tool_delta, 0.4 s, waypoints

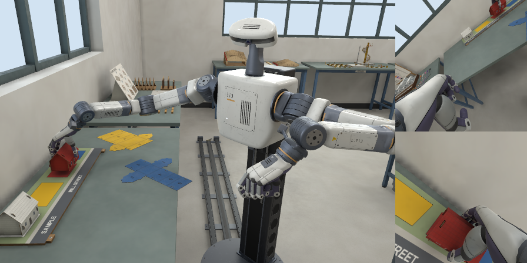R -582 586 1214, 1 100 0, -100 1 -7, 80, tips 15 -1 125, 21 95 126, 4 94 125, -12 94 122, -28 92 108. L 173 461 698, 0 100 0, 99 0 15, 25, tips 17 -20 106, 17 -75 107, 6 -44 74, -10 -40 66, -21 -39 60. Base. Camera 673, 1 36 93, 100 -2 0

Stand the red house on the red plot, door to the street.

R499515504499500500485t500511501i500496501m500497500r500497500l500500501 L500500500500500500501t500500500i500500500m500500499r500500500l499500499 B500500500
